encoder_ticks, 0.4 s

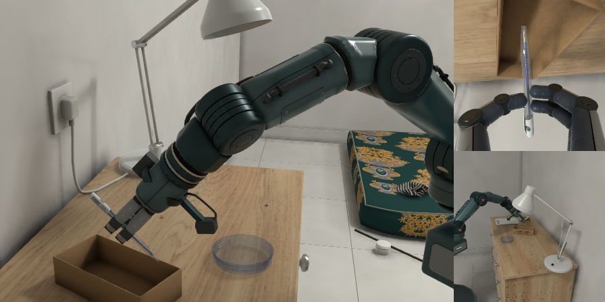R joints -53 -24 41 71 -39 40 -29, 352 605 101, 51 42 -75, -64 77 0, 2, tips 0 -10 107, 10 7 108, -10 7 108. Torso joints 472. Camera -256 875 450, 76 -56 -34, -59 -81 2
1446,1774,2516,2851,1602,2500,1723,2,0,-10,107,10,7,108,-10,7,108,472

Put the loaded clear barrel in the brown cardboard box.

1442,1786,2533,2824,1639,2511,1687,0,0,1,100,10,-2,103,-10,-2,103,472
